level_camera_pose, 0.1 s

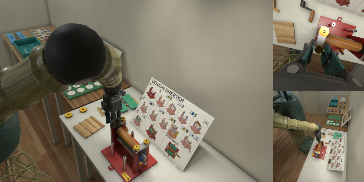R -86 719 764, -1 100 0, 59 0 -81, 29. Base. Camera 913, 2 58 82, 100 -3 0
R479680441499600500559500419029 B500500500

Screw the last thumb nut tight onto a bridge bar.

R479680441499600500589501455029
